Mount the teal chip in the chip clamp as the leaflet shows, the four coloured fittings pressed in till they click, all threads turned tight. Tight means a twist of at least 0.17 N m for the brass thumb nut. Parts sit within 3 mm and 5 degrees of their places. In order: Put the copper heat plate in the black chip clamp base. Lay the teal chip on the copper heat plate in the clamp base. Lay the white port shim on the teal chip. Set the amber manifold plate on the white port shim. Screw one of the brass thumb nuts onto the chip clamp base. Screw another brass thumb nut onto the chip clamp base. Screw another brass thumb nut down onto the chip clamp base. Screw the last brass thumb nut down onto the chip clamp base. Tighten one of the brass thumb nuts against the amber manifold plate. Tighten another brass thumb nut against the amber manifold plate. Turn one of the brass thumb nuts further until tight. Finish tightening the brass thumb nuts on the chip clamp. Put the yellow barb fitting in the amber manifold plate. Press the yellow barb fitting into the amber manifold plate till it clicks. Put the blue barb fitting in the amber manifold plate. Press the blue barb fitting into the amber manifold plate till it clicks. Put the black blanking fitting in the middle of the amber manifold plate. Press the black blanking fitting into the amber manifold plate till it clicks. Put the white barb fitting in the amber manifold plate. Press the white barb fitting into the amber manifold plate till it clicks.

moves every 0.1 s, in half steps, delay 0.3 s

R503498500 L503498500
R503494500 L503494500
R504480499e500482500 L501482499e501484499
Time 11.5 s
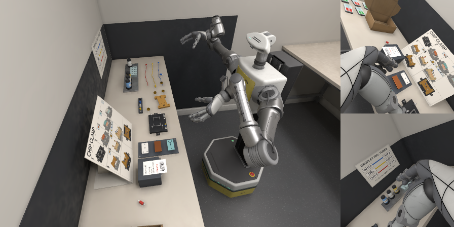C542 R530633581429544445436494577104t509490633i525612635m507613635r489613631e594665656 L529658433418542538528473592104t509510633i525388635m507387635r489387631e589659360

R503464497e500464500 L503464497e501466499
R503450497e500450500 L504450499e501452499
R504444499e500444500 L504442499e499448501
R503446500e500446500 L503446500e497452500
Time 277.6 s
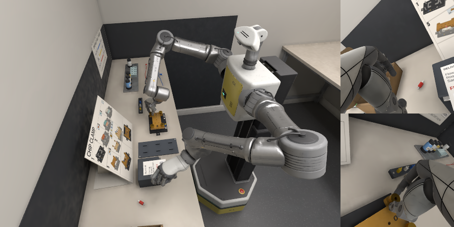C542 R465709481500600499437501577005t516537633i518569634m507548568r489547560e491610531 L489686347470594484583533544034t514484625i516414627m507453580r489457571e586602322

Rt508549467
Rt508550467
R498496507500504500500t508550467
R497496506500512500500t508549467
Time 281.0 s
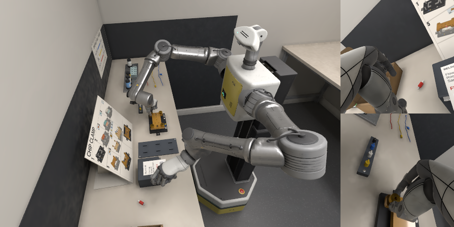C542 R465709480500600499521501598005t517538633i518569634m507548568r489547560e488620525 L489686347471594484583533544034t514484625i516414627m507453580r489457571e586602322

R501498507500524500500t508550467
Rt508550467
R501496507t508550467
Rt508550467
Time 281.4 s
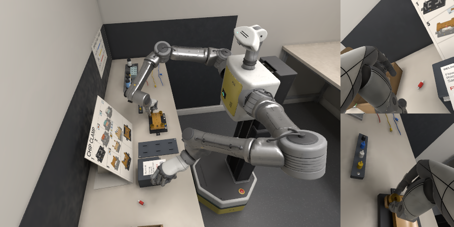C542 R465709480500600499538500592005t516537633i518569634m507548568r489547560e488623525 L489686347471594484583533544034t514484625i516414627m507453580r489457571e586602322

R501496507500506500500t508550467
R501496507500514500500t508550467
R501496507500522500500t509550467
R501496507500530500500t509550467
R501496507500534500500t509550467
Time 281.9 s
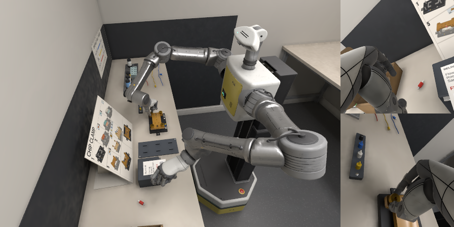C542 R464709480500600499540500592005t516537633i518569634m507548568r489547560e488623525 L489686347471594484583533544034t514484625i516414627m507453580r489457571e586602322

R501496507500524500500t509550467
Rt509550467
Rt509550467
Rt509550467
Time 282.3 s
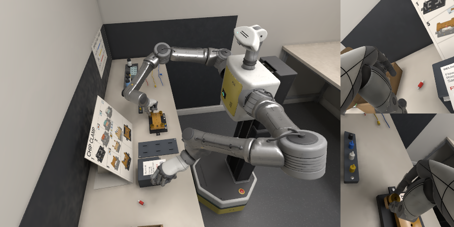C542 R464709480500600500555500584005t517537633i518569634m507548568r489547560e487625526 L489686347471594484583533544034t514484625i516414627m507453580r489457571e586602322

R504496507500506500500t509550467
R503496506500514500500t509550467
R503496506500522500500t509550467
R503496506500530500500t509550467
R501496507500534500500t509550467
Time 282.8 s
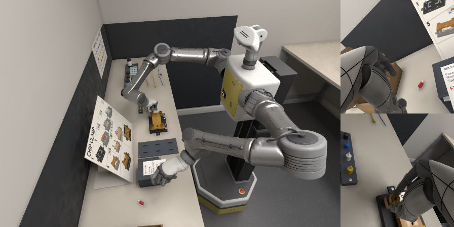C542 R464709480500600499558500582005t517537633i518569634m507548568r489547560e487626526 L489686347471594484583533544034t514484625i516414627m507453580r489457571e586602322

R504496507500526500500t509550467
Rt509550467i511447465
Rt509550467
Rt509550467
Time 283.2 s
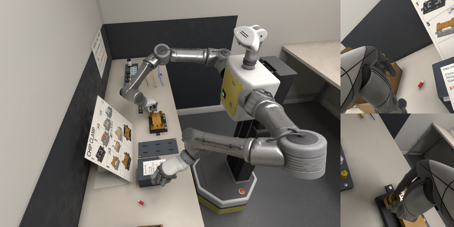C542 R464709480500600499571500570005t517538633i518569634m507548568r489547560e487628527 L489686347471594484583533544034t514484625i516414627m507453580r489457571e586602322

Rt509550466
R503496506500512500500t509550466
R503496506500524500500t509550466
R503496506500532500500t509550467
R504496507500534500500t509550467
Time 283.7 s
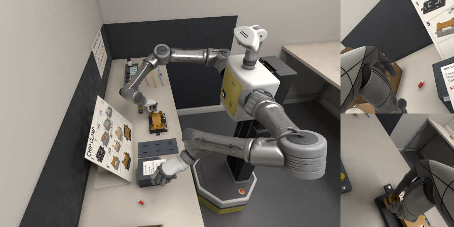C542 R464709480500600499574500567005t516537633i518569634m507548568r489547560e487628528 L489686347471594484583533544034t514484625i516414627m507453580r489457571e586602322

R504496507500524500500t509550467
Rt509550466
Rt509550466
Rt509550466
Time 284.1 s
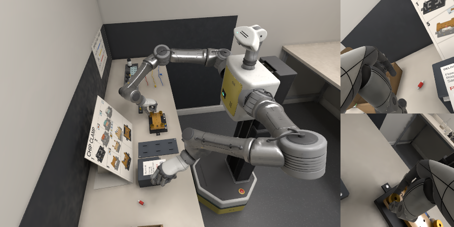C542 R464709480500600500584500554005t516537633i518569634m507548568r489547560e487630530 L489686347471594484583533544034t514484625i516414627m507453580r489457571e586602322

R503496506500506500500t509550466
R503498506500514500500t509550466
R505498506500524500500t509550466
R504496507500532500500t509550466
R503496506500534500500t509550466
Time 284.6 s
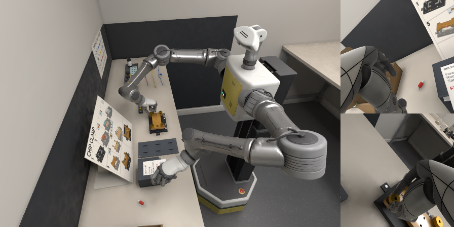C542 R464709480500600500586500551005t516537633i518569634m507548568r489547560e487630530 L489686347471594484583533544034t514484625i516414627m507453580r489457571e586602322

R504496507500524500500t509550467
Rt507548467i512448466
Rt507548468
R504496513t507548468
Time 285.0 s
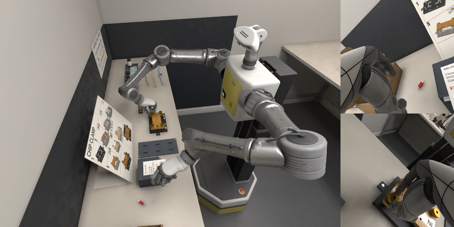C542 R464709479500600500594500535003t517539632i517569634m507548568r489547560e487632533 L489686347471594484583533545034t514484625i516414627m507453580r489457571e586602322

Rt505539479i509458478
R504496510t501515495i502484495
R503496509t500500499i500501500
R500498506t500501499
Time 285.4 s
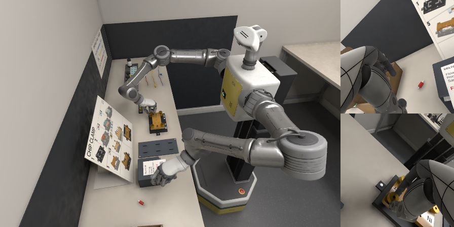C542 R464709479500600499595500531003t517539632i517568634m507548568r489547560e487632533 L489686347471594484583533545034t514484625i516414627m507453580r489457571e586602322

R499498501t500502499i500502500
Rt500502499i500501500
Rt500500499i500502500
Rt499494500i500507500m500499504r500498503
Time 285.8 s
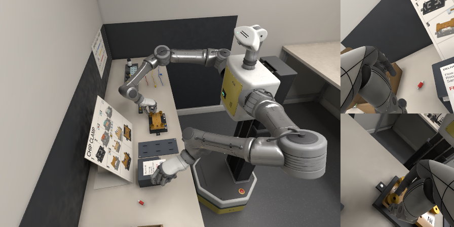C542 R464709480500600500595500530008t516535633i516570634m507548568r489547560e487633533 L489686348470594484583533544034t514484625i516414627m507453580r489457571e586602322

Rt498489501i500510501m500499507r500497507
R503494503i500507501m500498508r500497507
R504490504t499495501i500502501m499500507r500499506
R504482507m499500505r500500505
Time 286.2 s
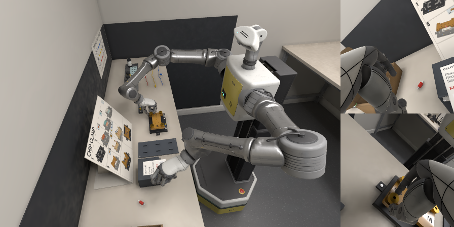C542 R464708479500600500595500530013t516532632i516575634m507547570r489546562e487633533 L489686347471594484583533544034t514484625i516414627m507453580r489457571e586602322

R503478509i500498500
R504474507i500497500m500500502r500500502
R504476504i500497500
R503484503i500497500
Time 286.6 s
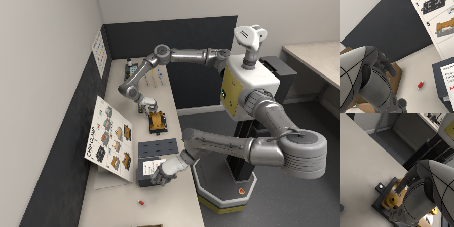C542 R464706480500600500595500530022t514525634i516580635m506547579r489544570e487631534 L489686347471594484583533544034t514484625i516414627m507453580r489457571e586602322

hold
hold
R503492503500492500500
R506484503500480500500
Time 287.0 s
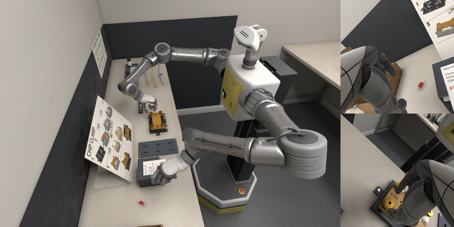C542 R464702480500600500595500530021t514525634i517577635m507546580r489544571e487629535 L489686347471594484583533544034t514484625i516414627m507453580r489457571e586602322

R511486503500456500500e500478473
R515494505500432500500e500472465
R517498503500414500500e503466465
R518500502501406501500e507450463
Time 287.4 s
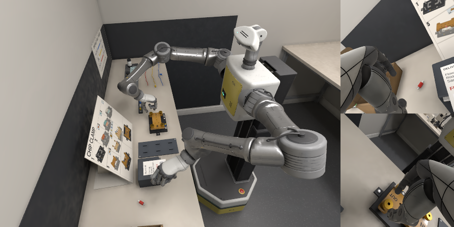C542 R465701481500600500592500540020t514525634i517577635m507546580r489544571e487628534 L489686347471594484583533544034t514484625i516414627m507453580r489457571e586602322

R520500504501402501500e510444469
R520498506501402501500e511450482
R520498506500404500500e510460496
R518498505500404500500e510464502
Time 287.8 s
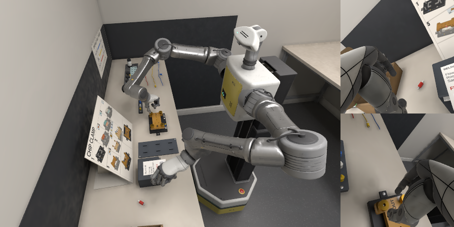C542 R468701481500600499552501586020t514525634i517577635m507546580r489544571e488620528 L489686347471594484583533544034t514484625i516414627m507453580r489457571e586602322

R518500505501404499500e511464512
R518500505501404501500e512464519
R520500504500404500500e510478534
R520498504500404500500
